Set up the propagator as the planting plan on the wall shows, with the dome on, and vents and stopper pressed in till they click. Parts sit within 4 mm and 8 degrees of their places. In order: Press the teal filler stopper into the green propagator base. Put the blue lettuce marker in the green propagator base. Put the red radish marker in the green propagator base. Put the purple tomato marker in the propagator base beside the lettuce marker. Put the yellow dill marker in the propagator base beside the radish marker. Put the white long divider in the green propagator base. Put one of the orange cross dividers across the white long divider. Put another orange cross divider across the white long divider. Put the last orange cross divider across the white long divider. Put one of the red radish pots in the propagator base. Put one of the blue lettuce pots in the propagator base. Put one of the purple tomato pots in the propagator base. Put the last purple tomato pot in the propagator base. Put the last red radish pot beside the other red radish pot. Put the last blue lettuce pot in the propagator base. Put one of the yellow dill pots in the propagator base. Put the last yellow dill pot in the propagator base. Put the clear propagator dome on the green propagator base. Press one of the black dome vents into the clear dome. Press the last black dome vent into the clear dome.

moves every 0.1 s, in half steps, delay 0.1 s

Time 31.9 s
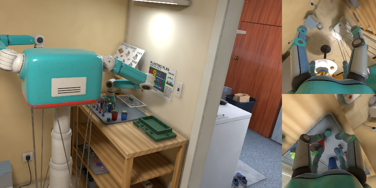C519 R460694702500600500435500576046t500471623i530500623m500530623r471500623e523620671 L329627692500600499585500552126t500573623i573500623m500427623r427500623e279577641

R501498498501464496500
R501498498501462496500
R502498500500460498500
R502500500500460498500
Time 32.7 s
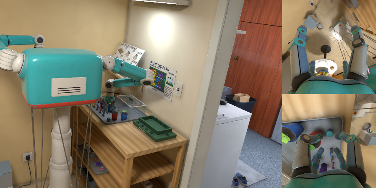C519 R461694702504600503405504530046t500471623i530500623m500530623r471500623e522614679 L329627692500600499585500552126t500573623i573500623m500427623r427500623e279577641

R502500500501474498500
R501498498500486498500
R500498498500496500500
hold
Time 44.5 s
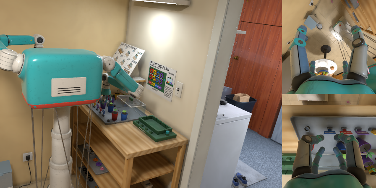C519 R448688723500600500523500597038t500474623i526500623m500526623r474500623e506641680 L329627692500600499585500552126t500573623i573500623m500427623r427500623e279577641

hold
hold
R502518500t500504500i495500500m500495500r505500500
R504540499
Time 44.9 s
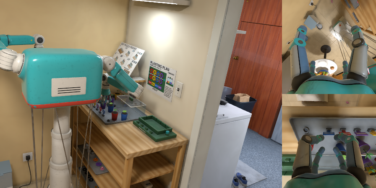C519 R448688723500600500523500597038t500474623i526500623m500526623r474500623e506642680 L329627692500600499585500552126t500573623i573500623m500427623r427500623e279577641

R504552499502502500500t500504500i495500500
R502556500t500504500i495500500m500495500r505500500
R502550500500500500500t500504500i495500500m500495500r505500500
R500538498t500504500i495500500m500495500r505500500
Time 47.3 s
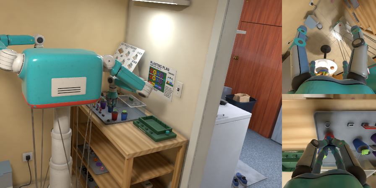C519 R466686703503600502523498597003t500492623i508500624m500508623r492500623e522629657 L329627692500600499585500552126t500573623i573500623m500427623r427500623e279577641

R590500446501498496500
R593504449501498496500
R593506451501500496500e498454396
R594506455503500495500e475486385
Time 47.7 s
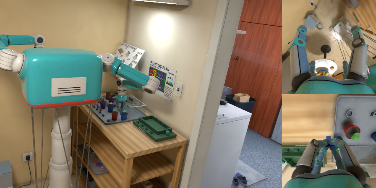C519 R485686691505600503522496598003t500492623i508500624m500508623r492500623e528614636 L329627692500600499585500552126t500573623i573500623m500427623r427500623e279577641

R597506457503500495500e463498387
R597506457501500496500e447520397
R595508459501498496500e438538410
R595508457501498496500e440536428
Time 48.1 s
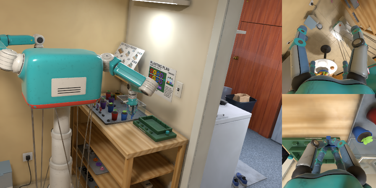C519 R506687682508600504522494597003t500492623i508500624m500508623r492500623e520613612 L329627692500600499585500552126t500573623i573500623m500427623r427500623e279577641

R595508457e451528450
R591510458501500496500e464520467
R571520469e471524480
R548524478e478528495
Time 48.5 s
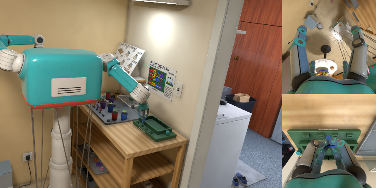C519 R527690673510599505521493597003t500492623i508500624m500508623r492500623e509619600 L329627692500600499585500552126t500573623i573500623m500427623r427500623e279577641

R524516490e486522501
Re494510501
hold
hold
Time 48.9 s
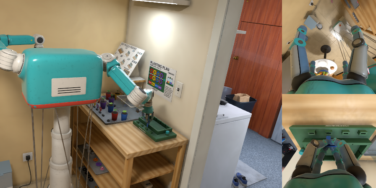C519 R533693670510599506521492598003t500492623i508500624m500508623r492500623e506623599 L329627692500600500585500552126t500573623i573500623m500427623r427500623e279577641

hold
hold
hold
R499498502
hold
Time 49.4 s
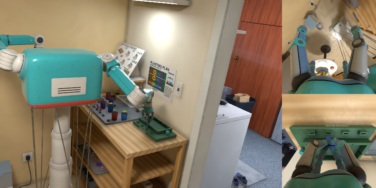C519 R533693670511599506521492597003t500492623i508500624m500508623r492500623e506623599 L329627692500600499585500552126t500573623i573500623m500427623r427500623e279577641

hold
hold
R500500498499498504500e499506502
R501502494496496511500e493518506
R501506494497498513500e490526509
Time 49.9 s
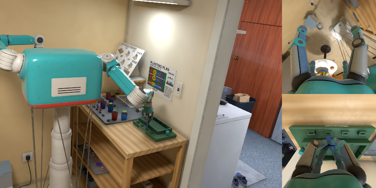C519 R533693671509599505520493598003t500492623i508500624m500508623r492500623e506624600 L329627692500600499585500552126t500573623i573500623m500427623r427500623e279577641

R500508498i482501489r517501490
R500508500t500509495i482501489r517501490e489520505
R500510500i482501489r517501490e484524504
R500510498i482501489r517501490e486522503
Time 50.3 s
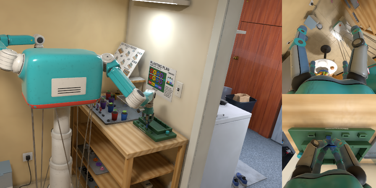C519 R533695670504600504520495598003t500492623i508500624m500508623r492500623e504628601 L329627692500600499585500552126t500573623i573500623m500427623r427500623e279577641

R500510498i482501489r517501490e487520505
R500510498t500510494i482501489r517501489e487520505
R500510500i482501489r517501489e487520507
R500508500i482501489r517501490e489518507
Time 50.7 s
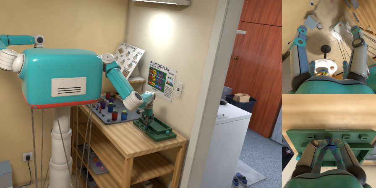C519 R533698670504600504520495598003t500492623i508500624m500508623r492500623e501633602 L329627692500600500585500552126t500573623i573500623m500427623r427500623e279577641

R500504500i482501489r516501490e491512504
R500502500i482502489r516501490
Ri482502489r516502490
Ri482502489r516502490
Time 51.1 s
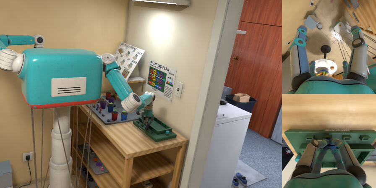C519 R533699670504600504520495598003t500492623i508500624m500508623r492500623e499635602 L329627692500600500585500552126t500573623i573500623m500427623r427500623e279577641

R500498500i482502489r516502490
Ri482502489m501484490r516502490
Ri482502489m501484490r516502490
Ri482502489m501484490r516502490
Ri482502489m501484490r516502490
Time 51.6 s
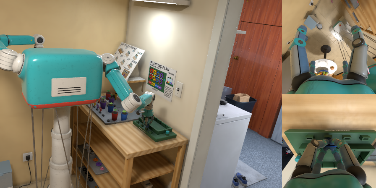C519 R533699670504600504520495598003t500492623i508500624m500508623r492500623e499635602 L329627692500600499585500552126t500573623i573500623m500427623r427500623e279577641

Ri482502489m501484490r516502490
Rt500505497i491501495m500491495r509501495
R500500500t500499500i499500500m500499500r501500500e493510504
Rt500499500i501500500m500501500r499500500e487516505
Rt500498500i503500500m500503500r497500500e487518505
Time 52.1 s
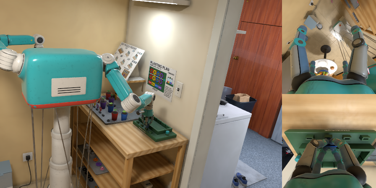C519 R533699670504600504520495598005t500490623i509500624m500509624r491500624e499636603 L329627692500600500585500552126t500573623i573500623m500427623r427500623e279577641

Rt500497499i504500499m500504499r496500499
R500500498t500492499i509500499m500508499r491500499
Rt500486500i514500499m500513500r486500500
R502496500t500491501i510500500m500510501r490500501
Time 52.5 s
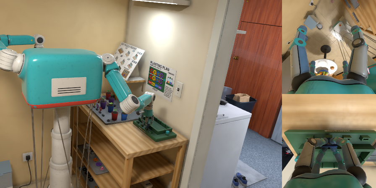C519 R533699670504600504520495598016t500485622i514500623m500514622r486500623e497638603 L329627692500600499585500552126t500573623i573500623m500427623r427500623e279577641

R502482500m500506501
R502462500r499500500e501496498
R488450509e491512506
R463450525e491520514
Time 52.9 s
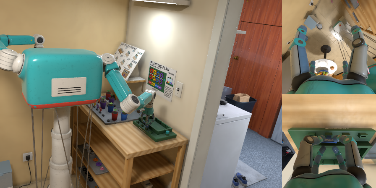C519 R533696670504600504520495598030t500478623i522500623m500522623r478500623e497637603 L329627692500600499585500552126t500573623i573500623m500427623r427500623e279577641

R442458542498500500500e499520523
R426472554e511516528
R420482560499500502500e513520536
R417488559
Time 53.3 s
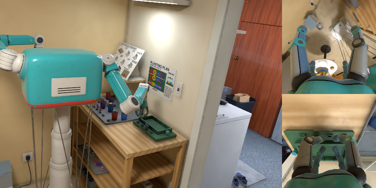C519 R521687678504600504520496598031t500478623i522500623m500522623r478500623e497641607 L329627692500600500585500552126t500573623i573500623m500427623r427500623e279577641

R416490561500502502500e512524553
R416492563e534504558
R416492563499500502500e551490566
R416494561e553486576
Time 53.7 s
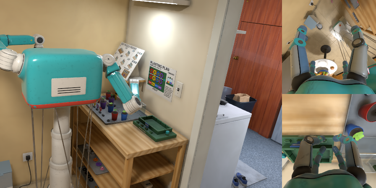C519 R501685693503600503520497598031t500478623i522500623m500522623r478500623e501645618 L329627692500600500585500552126t500573623i573500623m500427623r427500623e279577641

R415496559e547486587
R415496559499502502500e542488599
R415496559e534486609
R416498561e524484618
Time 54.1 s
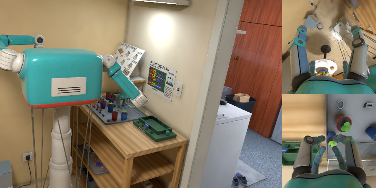C519 R482684706502600501521499598031t500478623i522500623m500522623r478500623e512642637 L329627692500600500585500552126t500573623i573500623m500427623r427500623e279577641

R416498561499500504500e512480620
R417498559e497482620
R417498559e477498610
R415498559e463502605
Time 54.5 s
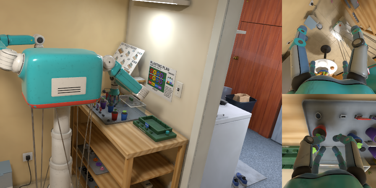C519 R464684719501600500521499598031t500478623i522500623m500522623r478500623e514638664 L329627692500600500585500552126t500573623i573500623m500427623r427500623e279577641

R415498559499502502500e449510596
R417502559e438516585
R427510548e445508571
R447520535500498502500e460502548
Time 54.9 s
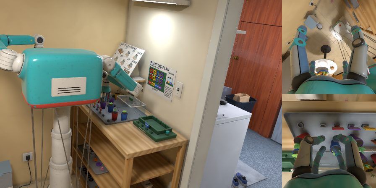C519 R445685733501600499523500597031t500478623i522500623m500522623r478500623e503641685 L329627692500600500585500552126t500573623i573500623m500427623r427500623e279577641

R470518519e475504524
R487508507
hold
hold
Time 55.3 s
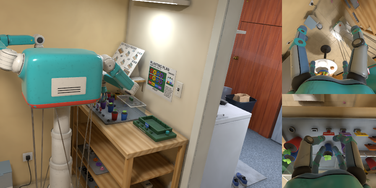C519 R440688737500600499522501598031t500478623i522500623m500522623r478500623e497641692 L329627692500600499585500552126t500573623i573500623m500427623r427500623e279577641

hold
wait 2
R503498497
hold
hold
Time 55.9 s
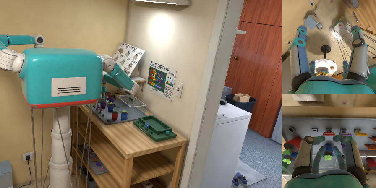C519 R440689736500600500522500598031t500478623i522500623m500522623r478500623e497641692 L329627692500600499585500552126t500573623i573500623m500427623r427500623e279577641

hold
R502516500500502500500t500506500i495500500m500494500r505500500
R502538500
R502552500500502500500t500506500i495500500m500494500r505500500
R500554500t500506500i495500500m500494500r505500500
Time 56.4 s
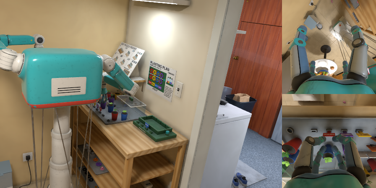C519 R440693737500600499523501597023t500482624i519500623m500519624r481500623e497642691 L329627692500600499585500552126t500573623i573500623m500427623r427500623e279577641

R500548500502502500500t500506500i495500500m500494500r505500500
R500538498t500506500i495500500m500494500r505500500
R501518498t500506500i495500500m500494500r505500500
R501504498t500506500i495500500m500493500r505500500
